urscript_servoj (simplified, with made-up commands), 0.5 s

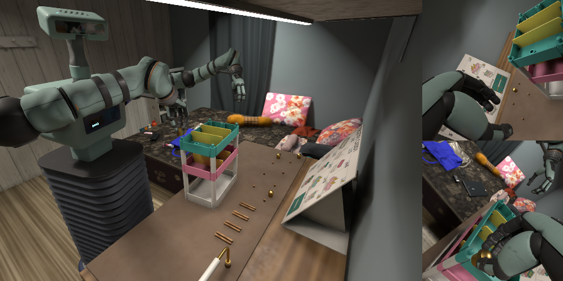R joints 98 59 -66 99 136 -75 3, 477 -59 1121, 0 0 -100, 18 98 0, 11, tips 13 27 104, 19 50 105, 3 51 105. L joints 74 68 -35 73 133 -95 -4, 590 305 1127, 5 -7 -100, -58 81 -9, 30, tips 13 -18 104, 18 -61 105, 3 -61 105. Torso joints 247. Base. Camera 786 -606 1374, -31 84 -44, 94 33 -2
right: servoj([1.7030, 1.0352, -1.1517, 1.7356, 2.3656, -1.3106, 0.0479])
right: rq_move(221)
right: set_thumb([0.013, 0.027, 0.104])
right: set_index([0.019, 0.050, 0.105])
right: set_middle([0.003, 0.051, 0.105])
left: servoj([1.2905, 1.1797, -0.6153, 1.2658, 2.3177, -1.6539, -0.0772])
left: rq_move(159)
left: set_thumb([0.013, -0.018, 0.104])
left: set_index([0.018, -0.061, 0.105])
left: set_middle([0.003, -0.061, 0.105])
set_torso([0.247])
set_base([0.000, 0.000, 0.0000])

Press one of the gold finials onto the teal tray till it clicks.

right: servoj([1.6948, 0.9935, -1.1562, 1.7444, 2.3271, -1.2824, 0.0570])
right: rq_move(255)
right: set_thumb([0.014, 0.038, 0.100])
right: set_index([0.017, 0.043, 0.102])
right: set_middle([0.003, 0.045, 0.103])
left: servoj([1.2888, 1.1809, -0.6142, 1.2667, 2.3186, -1.6533, -0.0779])
left: set_index([0.018, -0.062, 0.105])
left: set_middle([0.003, -0.060, 0.105])
set_base([0.000, 0.000, 0.0001])
